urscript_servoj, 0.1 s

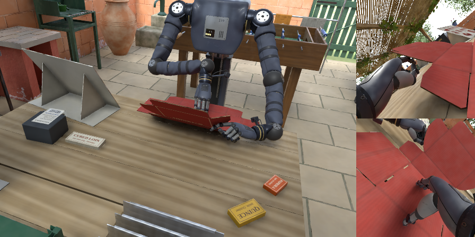R joints 37 12 -72 109 6 -91 63, 438 56 796, 2 -1 -100, 98 21 2, 96, tips 15 -11 123, 21 106 124, 3 107 125, -13 107 122, -28 104 102. L joints 42 22 -26 35 133 -64 -108, 681 180 817, 42 -68 -60, -31 51 -80, 0, tips 33 -78 94, 28 -109 120, 6 -41 64, -9 -37 59, -22 -38 55. Torso joints 673. Base. Camera 1536 272 1422, -81 -26 -52, -33 94 5
servoj([0.6530, 0.2083, -1.2558, 1.8939, 0.0993, -1.5815, 1.1005]) # right
rq_move(0) # right
set_thumb([0.015, -0.011, 0.123]) # right
set_index([0.021, 0.106, 0.124]) # right
set_middle([0.003, 0.107, 0.125]) # right
set_ring([-0.013, 0.107, 0.122]) # right
set_little([-0.028, 0.104, 0.102]) # right
servoj([0.7301, 0.3842, -0.4487, 0.6169, 2.3161, -1.1194, -1.8929]) # left
rq_move(255) # left
set_thumb([0.033, -0.078, 0.094]) # left
set_index([0.028, -0.109, 0.120]) # left
set_middle([0.006, -0.041, 0.064]) # left
set_ring([-0.009, -0.037, 0.059]) # left
set_little([-0.022, -0.038, 0.055]) # left
set_torso([0.673])
set_base([0.000, 0.000, 0.0000])

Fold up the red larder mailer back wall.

servoj([0.6748, 0.1819, -1.1989, 1.8396, 0.2377, -1.6155, 1.0471]) # right
set_thumb([0.015, -0.012, 0.123]) # right
set_middle([0.005, 0.106, 0.126]) # right
servoj([0.7344, 0.3822, -0.4508, 0.6108, 2.3142, -1.1197, -1.8937]) # left
set_index([0.029, -0.113, 0.117]) # left
set_little([-0.022, -0.037, 0.055]) # left
set_base([0.000, 0.000, 0.0002])
